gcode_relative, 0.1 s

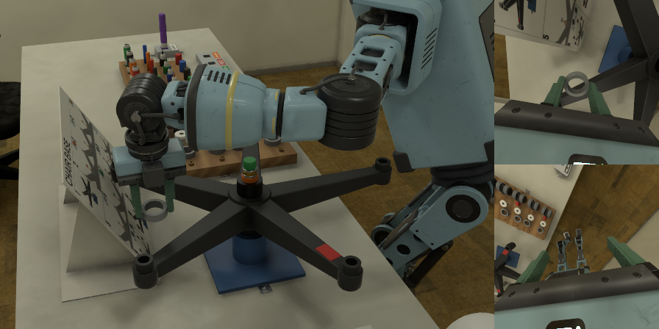R 402 -159 454, 0 0 -100, 0 -100 0, 110. L 269 717 192, 7 -8 -99, -67 -75 1, 43. Base. Camera -319 1386 803, 44 -73 -52, -86 -51 0

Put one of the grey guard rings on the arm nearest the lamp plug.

T2 G91 G1 X-9.4 Y18.3 Z-0.7 A-0.5 B-0.3 C0.0 S37.9
